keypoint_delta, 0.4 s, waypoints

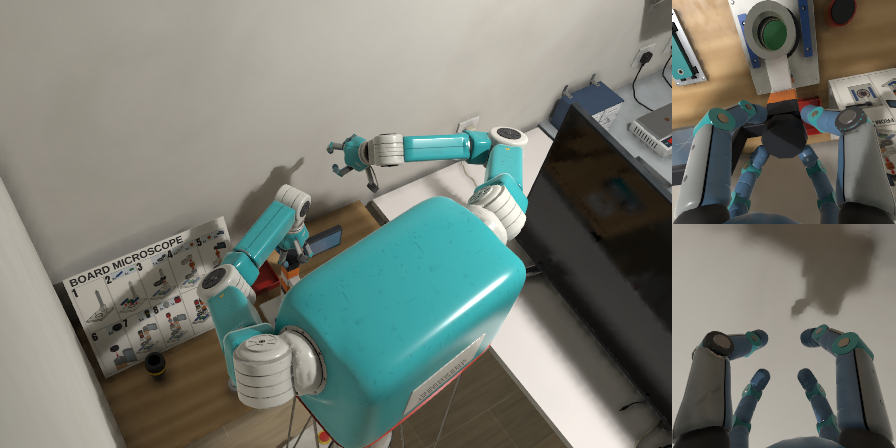R 108 1243 1184, -46 70 55, -82 -57 4, 44, tips 0 -29 123, 29 0 123, 0 29 123, -29 0 123. L -7 1410 987, 1 100 1, -42 1 -91, 46, tips 0 30 123, 30 0 123, 0 -29 123, -30 0 123. Base. Camera 2414, 6 79 61, 100 -8 0

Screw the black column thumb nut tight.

R500500500496497500504502500t500500500i500500500m500501500r500500500 L500499500532500491466500512t500500500i500500500m500500500r500500500 B500500500
